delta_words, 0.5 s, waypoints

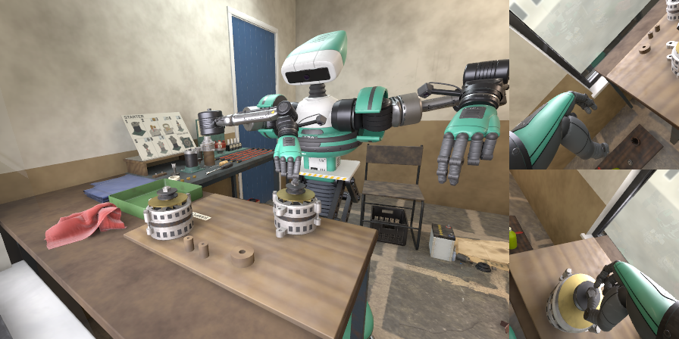R 107 222 673, 2 100 1, -13 2 -99, 10, tips 18 29 107, 18 64 108, 7 45 65, -10 42 58, -22 41 52. L 398 151 475, 0 100 -1, 73 1 68, 68, tips 15 -5 124, 24 -88 125, 6 -88 125, -10 -40 66, -21 -39 59. Base. Camera 371, -1 25 97, 100 5 0

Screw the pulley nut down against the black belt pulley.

R down 1 away 2 cw 49 close 10t501510495i502489495m500500499r500501498l500501499 L right 0 open 1t500501500i499499500m500500500r500500500l500500500 B500500500
